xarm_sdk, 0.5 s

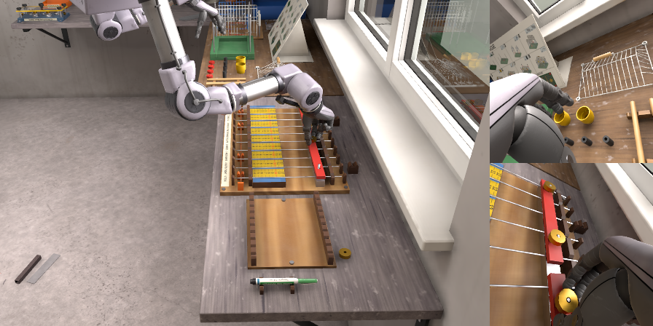R 470 -327 48, -1 -1 -100, 89 46 -2, 29, tips 15 25 124, 22 69 125, 5 68 125, -11 40 65, -27 38 59. L 487 385 190, 0 0 -100, -100 0 0, 96, tips 15 12 123, 26 -105 124, 5 -106 125, -16 -106 122, -40 -102 103. Base. Camera -328 -1295 743, 42 73 -53, 86 -51 -1
right.set_servo_cartesian([470.4, -326.8, 48.1, -179.1, 0.4, 117.2])
right.set_gripper_position(254)
right.move_thumb(15.3, 25.1, 124.4)
right.move_index(22.5, 69.3, 125.4)
right.move_middle(5.0, 68.2, 125.1)
right.move_ring(-11.3, 40.1, 65.1)
right.move_little(-27.1, 37.9, 59.1)
left.set_servo_cartesian([487.4, 385.1, 190.1, -180.0, 0.0, -90.1])
left.set_gripper_position(850)
left.move_thumb(15.0, 12.0, 123.1)
left.move_index(25.9, -105.5, 124.4)
left.move_middle(5.0, -106.2, 125.3)
left.move_ring(-16.1, -106.3, 121.7)
left.move_little(-39.7, -102.0, 103.2)
base.move(0.0, 0.0, 0.0)

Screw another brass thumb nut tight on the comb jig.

right.set_servo_cartesian([470.3, -325.7, 50.0, -179.6, -0.2, 177.4])
right.set_gripper_position(246)
right.move_thumb(15.4, 25.1, 124.4)
right.move_index(22.1, 67.7, 125.3)
right.move_ring(-11.3, 40.1, 66.1)
right.move_little(-27.5, 38.1, 58.6)
left.set_servo_cartesian([486.9, 386.1, 190.3, -180.0, 0.1, -90.1])
left.move_index(25.9, -105.4, 124.4)
base.move(-0.1, 0.2, 0.0)
